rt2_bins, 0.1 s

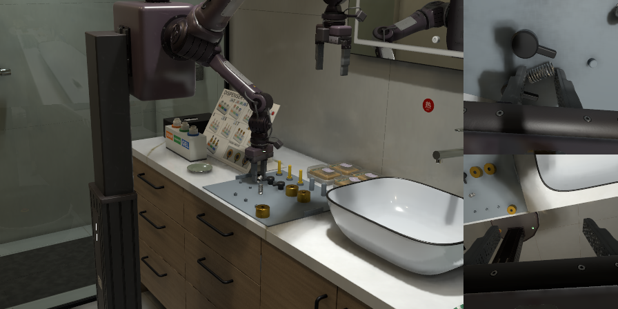R 460 -319 498, 0 0 -100, 0 -100 0, 110. L 475 127 28, 0 0 -100, -94 -33 0, 37. Base. Camera -519 -1685 746, 42 86 -29, 90 -44 0

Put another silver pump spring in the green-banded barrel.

0 128 128 128 128 128 128 0 120 128 129 128 128 136 183 128 128 128
